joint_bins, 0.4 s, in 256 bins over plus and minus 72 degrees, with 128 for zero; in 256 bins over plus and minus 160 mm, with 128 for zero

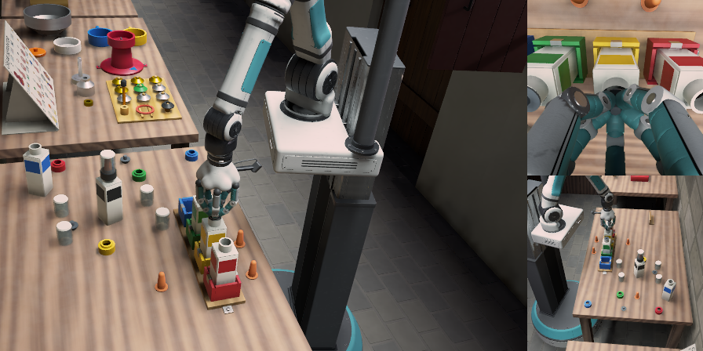R joints -47 17 135 0 28 -4, 310 271 196, 0 0 -100, 62 78 0, 8, tips 0 -13 147, 13 -4 147, 8 10 147, -7 9 148, -11 -4 147. Torso joints 771. Base. Camera 395 1407 1093, -14 -81 -56, -99 9 11

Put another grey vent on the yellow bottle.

128 130 128 128 127 128 0 128 128 128 128 128 128 128 128 128 128 128 128 128 128 128 128 128 128 128
